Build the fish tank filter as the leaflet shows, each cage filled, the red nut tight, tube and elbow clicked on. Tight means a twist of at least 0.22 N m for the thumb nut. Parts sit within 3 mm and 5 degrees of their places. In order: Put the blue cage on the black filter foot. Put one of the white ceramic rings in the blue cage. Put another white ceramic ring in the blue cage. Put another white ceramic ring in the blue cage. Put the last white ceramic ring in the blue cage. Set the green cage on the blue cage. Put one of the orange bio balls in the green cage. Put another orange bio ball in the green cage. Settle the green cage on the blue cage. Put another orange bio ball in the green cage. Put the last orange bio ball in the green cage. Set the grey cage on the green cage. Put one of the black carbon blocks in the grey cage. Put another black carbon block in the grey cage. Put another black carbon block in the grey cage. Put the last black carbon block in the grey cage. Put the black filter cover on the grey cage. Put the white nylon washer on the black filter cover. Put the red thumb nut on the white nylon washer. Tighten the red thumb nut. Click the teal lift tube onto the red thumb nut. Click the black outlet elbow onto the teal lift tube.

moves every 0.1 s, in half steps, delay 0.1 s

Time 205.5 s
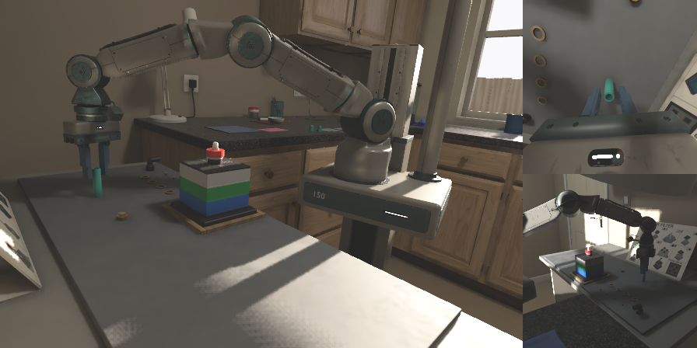C516 R407560436499600501453501412033e492479444

R500508500
hold
hold
R502500500500500500476
hold
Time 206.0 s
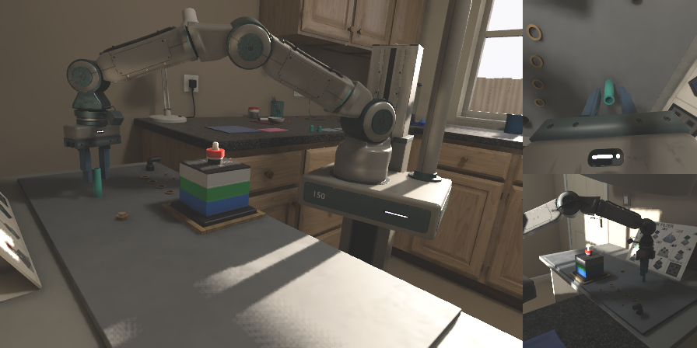C516 R407562436499600501453500412033e492479444

hold
hold
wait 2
R500490500
R500480500
R508460499
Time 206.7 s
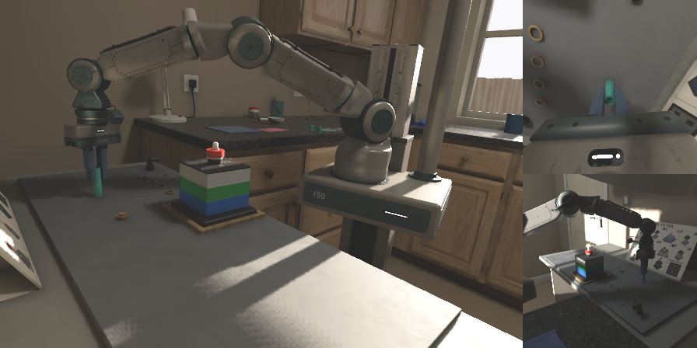C516 R407560436499600501453500412017e492479444

R520442496500496500500
R553430486500486500500
R584428481500476500500
R604426479502470500500
R610426477502466500500
